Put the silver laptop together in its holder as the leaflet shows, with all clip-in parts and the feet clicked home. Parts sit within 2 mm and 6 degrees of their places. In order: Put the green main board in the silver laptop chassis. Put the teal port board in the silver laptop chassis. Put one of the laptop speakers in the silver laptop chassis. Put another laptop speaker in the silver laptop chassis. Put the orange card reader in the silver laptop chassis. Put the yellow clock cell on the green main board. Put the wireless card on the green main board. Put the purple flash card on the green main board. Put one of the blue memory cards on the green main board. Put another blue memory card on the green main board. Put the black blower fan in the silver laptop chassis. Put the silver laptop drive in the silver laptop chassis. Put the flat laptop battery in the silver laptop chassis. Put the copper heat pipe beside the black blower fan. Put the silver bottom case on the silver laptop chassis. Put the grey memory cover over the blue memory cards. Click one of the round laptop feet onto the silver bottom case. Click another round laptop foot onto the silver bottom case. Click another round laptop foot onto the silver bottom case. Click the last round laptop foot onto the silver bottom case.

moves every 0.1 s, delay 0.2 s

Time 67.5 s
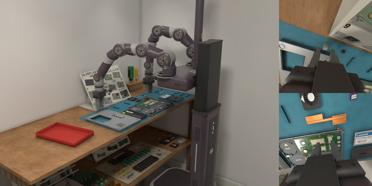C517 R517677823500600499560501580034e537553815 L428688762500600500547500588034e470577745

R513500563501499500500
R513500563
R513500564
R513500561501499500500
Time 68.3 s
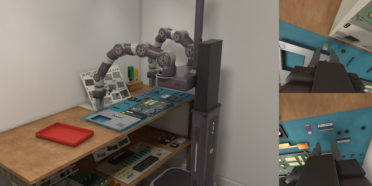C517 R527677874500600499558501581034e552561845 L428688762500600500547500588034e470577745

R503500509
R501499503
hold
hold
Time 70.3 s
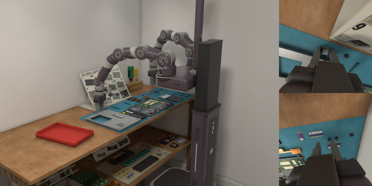C517 R529677884500600500558500581034e555565849 L428696762500600500547500588034e469585745

hold
hold
L501500500500499500482
hold
L501500499500500500500
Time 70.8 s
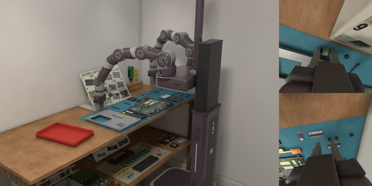C517 R529677884500600500558500581034e555565849 L428697762500600500547500588031e469585745

hold
L501494499500500500493
L501484499500500500504
L506472503
L518464508500501500500
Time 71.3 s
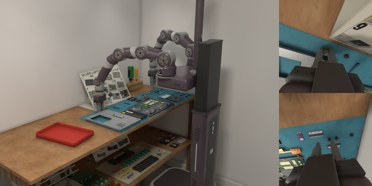C517 R529677884500600500558500581034e555565849 L428695762500600500547500588021e469585745

L532466515500502500500
L547478522
L556490526500502499500
L558497527500503499500
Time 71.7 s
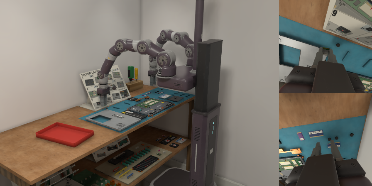C517 R529677884500600500558500581034e555565849 L437683767499600500548500588021e473570747

L558499527500503499500
L559500527500503499500
L559499527501503499500
R501499499 L560499528501503499500
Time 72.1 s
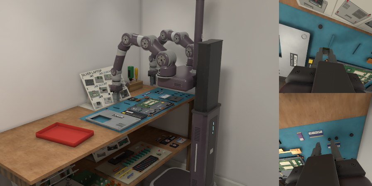C517 R529677884500600500558500581034e555565849 L460681778499600499551501586021e484561758

L559499527501503499500
L560500527500503499500
L559500527500503499500
L558500527
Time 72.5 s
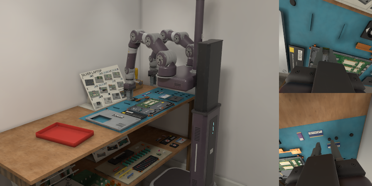C517 R529677884500600500558500581034e555565849 L484681789499600500555501584021e498558769

L559499527501502499500
L559499527501503499500
L558500527501503499500
L556501525501503499500
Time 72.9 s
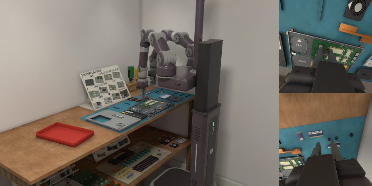C517 R529677885500600500558500581034e555565849 L508681801499600499558501582021e515558778

L549505521
L537511516500502499500
L523516510
L511517505
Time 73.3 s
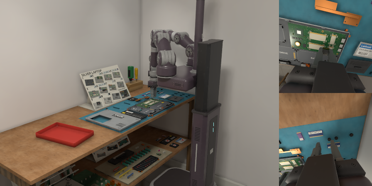C517 R529677885500600500558500581034e555565849 L529683811499600500560501580021e531560784

L503514501
L500510499
L500506499501500500500
hold
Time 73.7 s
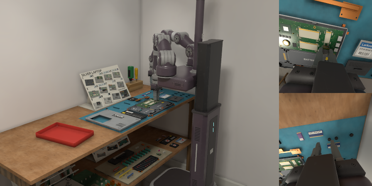C517 R529677885500600500558500581034e555565849 L533690813500600499561501579021e535566787

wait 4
L500499498
hold
L499499498
hold
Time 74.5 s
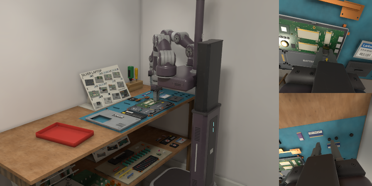C517 R529677885500600500558500581034e555565849 L533691813500600500561500579021e535568788

L500499499
hold
L501501499
L501503498
L500503498
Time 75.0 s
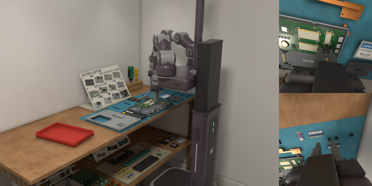C517 R529677884500600500558500581034e555565849 L532691813500600500561500579021e535568788

L500502499
L500502499
L500502499
L500502499
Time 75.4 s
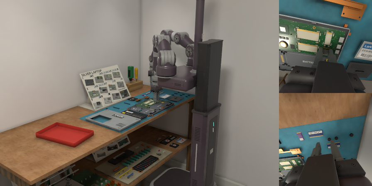C517 R529677884500600500558500581034e555565849 L533692813500600500561500579021e535569788

L500503498
hold
L500503498
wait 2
L500501498
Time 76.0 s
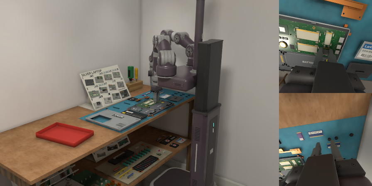C517 R529677884500600500558500581034e555565849 L533692813500600500561500579021e535569788

L500500498500500500510
L500500498500500500506
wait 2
L500499499
L500496499
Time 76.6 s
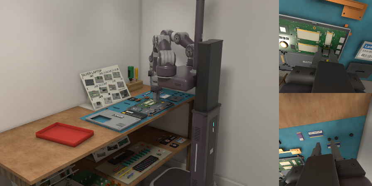C517 R529677884500600500558500581034e555565849 L532692812500600499561500579027e535569788

L500493499
hold
hold
hold
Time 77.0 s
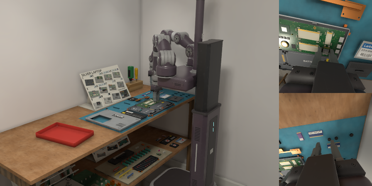C517 R529677885500600500558500581034e555565849 L532691812500600500561500579027e535568788

L500499499500500500473
hold
hold
hold
L501500499
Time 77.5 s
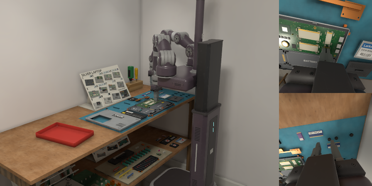C517 R529677885500600500558500581034e555565849 L532691812500600499561500579000e535568788

L500503499
L500506499
L500506499
L500507499
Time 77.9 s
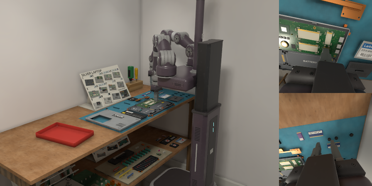C517 R529677884500600500558500581034e555565849 L532692812500600499561501579000e535568788

L500509498
L500510498
hold
hold
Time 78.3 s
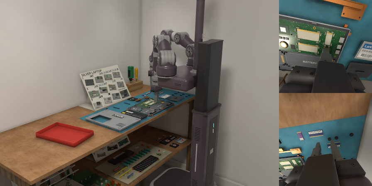C517 R529677884500600500558500581034e555565849 L532692813500600500561500579000e535569788

R492501492 L500504498
R483503483 L500498498
R470505471 L500489498
R461506461500499500500 L499479497501500500500
R461509459 L494468489
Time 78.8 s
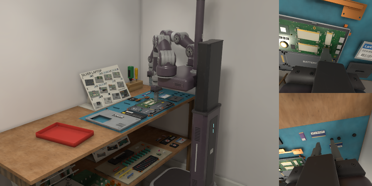C517 R526678881500600500558500581034e552566848 L532692812500600499561501579000e535569788

R466512464 L488463479500500500540
R478514478 L479472466500500500540
R490514490 L471486455500500500540
R498509497 L467495449499500500540
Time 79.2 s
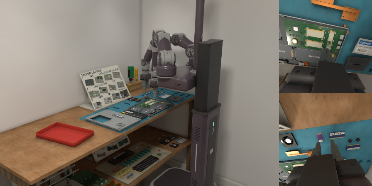C517 R510682866500600500557500582034e542569839 L530681809500600500561500579016e533558784

L466498447
L467500447
L467501447
L466500446
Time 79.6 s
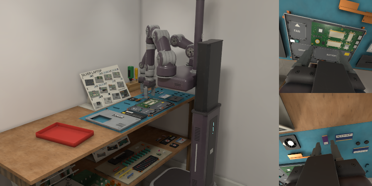C517 R508686864500600500557500582034e540573838 L517677789500600500561500579080e522550776

L466500447
L466500447500500501500
L467500448
L470499453
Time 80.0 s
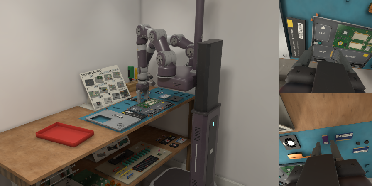C517 R508686864500600500557500582034e540573838 L504677768501600500561499579080e505549765

L475499460
L483500471
L489500482
L495500492
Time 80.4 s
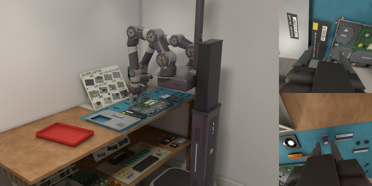C517 R508686864500600500557500582034e540573838 L492677749501600501561499579080e492549748

L499499497
hold
hold
hold
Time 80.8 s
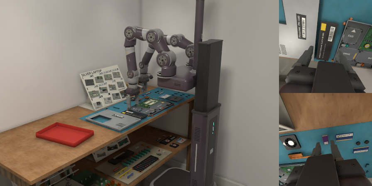C517 R508686864500600500557500582034e540573838 L489677744500600501561499579080e489549744

hold
L500500500
Le482501513
Le483501512
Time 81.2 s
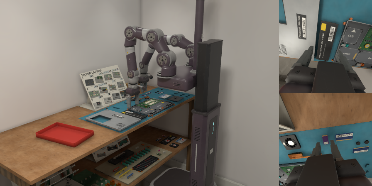C517 R508686864500600500557500582034e540573838 L489677744500600500561500579080e489549744

L501499500
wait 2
R501506500
R501512500
R501516499
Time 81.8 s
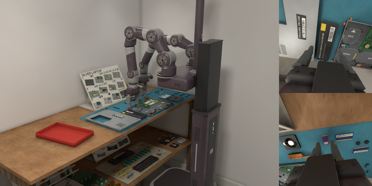C517 R508686864500600500557500582034e540573838 L489677744500600500561500579080e489549744

R500516499
R500514499
R501509499
R501504500
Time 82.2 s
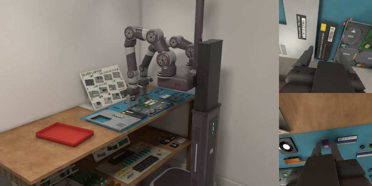C517 R508693864500600500557500582034e539579838 L489677744500600500561500579080e489549744

hold
hold
hold
R501500500500500500482
hold
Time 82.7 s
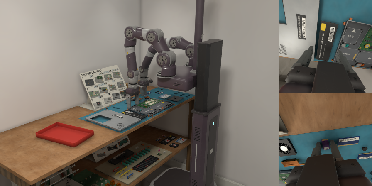C517 R508695864500600500557500582034e539581838 L489677744500600500561500579080e489549744

hold
hold
R501495499
R501487499500500500493
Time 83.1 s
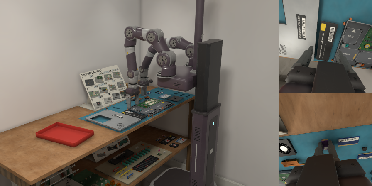C517 R508695864500600500557500582021e539581838 L489677744500600500561500579080e489549744

R502476494500500500504
R506467485
R511468471500501500500
R516479457
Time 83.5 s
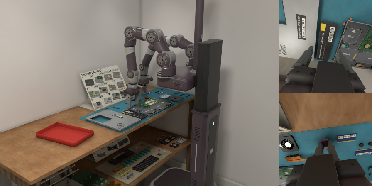C517 R508689862500600500557500582021e540576838 L489677745500600500561500579080e489549744

R519491447499502499500
R520497445499502499500
R520499445
R520500447500502500500
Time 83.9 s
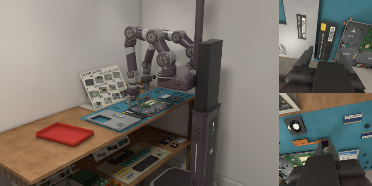C517 R515681845500600500559500581021e540562830 L489677744500600500561500579080e489549744

R517504455
R513511465
R509515478
R504515491
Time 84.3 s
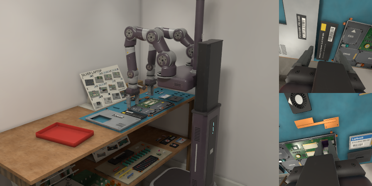C517 R522683825500600501561499579021e537557818 L489677744500600500561500579080e489549744

R502512497
R501508500
R501505500
R501502500
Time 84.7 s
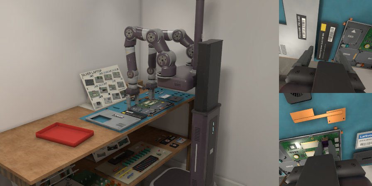C517 R523689821500600500561500579021e535562816 L488677744500600500561500579080e489549744

hold
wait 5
R501501501
R502503501
R502503501
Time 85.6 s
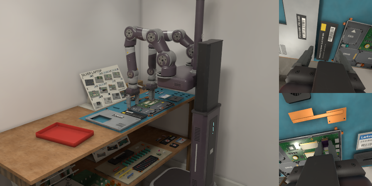C517 R523690821500600500561500579021e534564816 L489677744500600500561500579080e489549744

R501503500
R501502500
R501502500
R501502500
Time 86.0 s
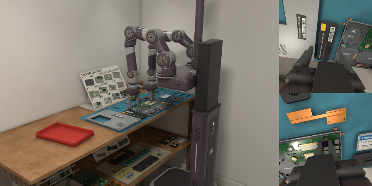C517 R523691821500600500561500579021e534565816 L489677744500600500561500579080e489549744

R501503500
hold
hold
R501501500
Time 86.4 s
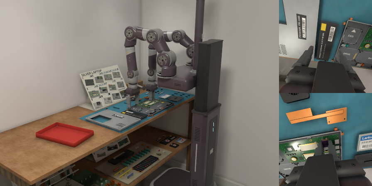C517 R523691821499600500561500579021e534566817 L489677744500600501561500579080e489549744

R501500500500500499510
R501500500500500499506
R501500500500500500500
hold
hold
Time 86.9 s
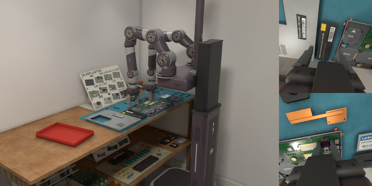C517 R523691821500600500561500579027e534565816 L488677744500600500561500579080e489549744

R501496500
R501494500
R501495500
R501497500
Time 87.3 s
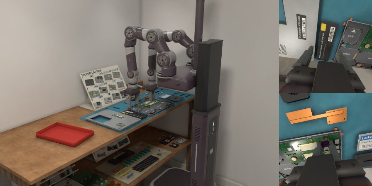C517 R523691821500600500561500579027e534565816 L489677744500600500561500579080e489549744

hold
hold
R501500500500500500473
hold
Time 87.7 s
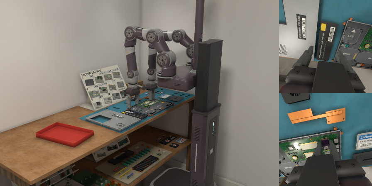C517 R523690821500600500561500579027e535564816 L489677744500600500561500579080e489549744

hold
hold
hold
R501502499
R501505499
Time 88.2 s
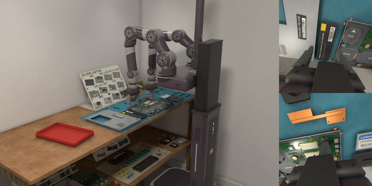C517 R523690821500600500561500579000e535564816 L489677744500600500561500579080e489549744

R501506499
R501506500
R502508500
R502510500
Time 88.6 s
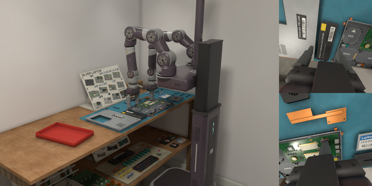C517 R523691821500600500561500579000e534565816 L489677744500600501561500579080e489549744

R502511500
hold
hold
R502504499
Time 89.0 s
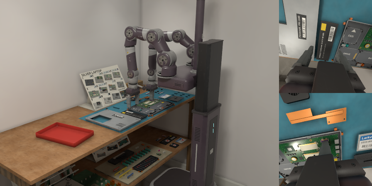C517 R523691821500600501561500579000e534565817 L489677744500600501561499579080e489550744

R502498499
R502490499
R503481502500502500500
R507476513500510500500
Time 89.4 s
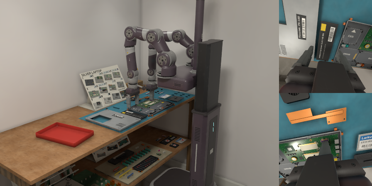C517 R523691821500600500561500579000e534565816 L488677745500600500561500579080e489550744

R511477526500519500540
R514486537500527500540
R517495543500531500529
R518499546500533500500
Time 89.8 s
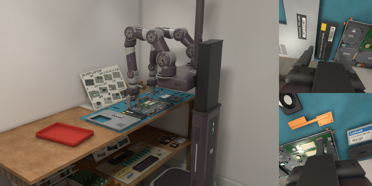C517 R526682828500600500574500567028e539557820 L489677744500600501561499579080e489549744

R518499546500533500500
R518499546500534499500
R518500546501534499500
R518500546501533499500
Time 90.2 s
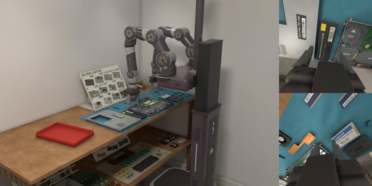C517 R533681847500600499597501526042e547557833 L489677744500600500561499579080e489549744

R518500546501533500500
R518500547501534500500
R517501544501532499500
R515503540501529499500
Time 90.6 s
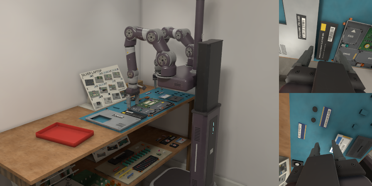C517 R540681866500600499598500479042e556559844 L489677744500600500561500579080e489549744

R513507533501524500500
R508511519501514500500
R503512508501506500500
R501507501
